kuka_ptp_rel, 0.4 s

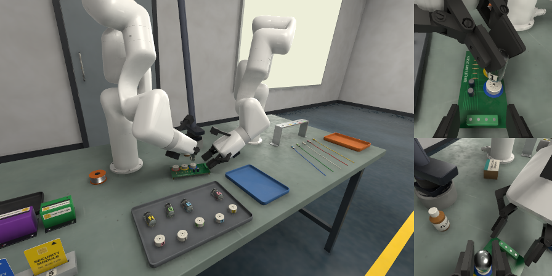R joints -19 -17 37 167 69 73 -155, 205 -107 97, -40 73 -56, 88 48 -1, 21. L joints 26 9 23 154 114 43 -162, 230 -38 47, -17 -80 -57, -98 20 0, 55. Camera 834 -407 433, -80 47 -38, 49 87 4

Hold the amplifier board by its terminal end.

R: PTP_REL {A1 -0.10, A2 1.28, A3 0.25, A4 -0.04, A5 0.19, A6 -1.07, A7 -0.70}
R: GRIP(0.0)
L: PTP_REL {A1 0.31, A2 1.80, A3 -0.05, A4 -0.73, A5 1.20, A6 -0.22, A7 -1.72}
